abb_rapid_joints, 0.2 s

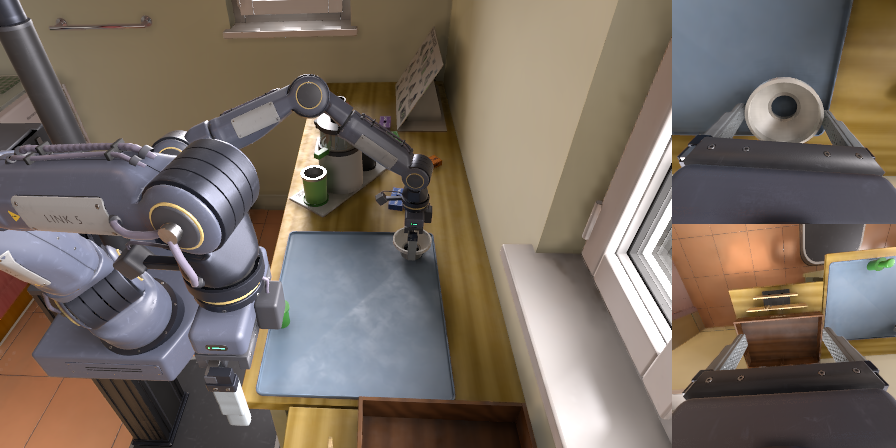R joints 46 7 37 71 -24 100 -14, 389 -419 478, 0 0 -100, 0 100 0, 110. L joints 11 68 10 58 -36 57 8, 627 241 50, 0 0 -100, 8 100 0, 110. Torso joints 574. Base. Camera 519 -694 909, -8 76 -65, 100 7 -5
T_ROB_R: MoveAbsJ [46.0,6.9,37.2,70.5,-24.2,99.6,-14.1], vmax, fine, tool0;
T_ROB_R: g_MoveTo 110.0;
T_ROB_L: MoveAbsJ [11.1,68.1,10.4,57.6,-35.7,57.2,8.3], vmax, fine, tool0;
T_ROB_L: g_MoveTo 110.0;
Set_torso [574.0];
Set_base [0.0,0.0,0.0];

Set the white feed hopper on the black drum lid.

T_ROB_L: MoveAbsJ [11.1,68.1,10.4,57.6,-35.7,57.3,8.3], vmax, fine, tool0;
T_ROB_L: g_MoveTo 70.0;
Set_base [-0.1,0.2,0.0];
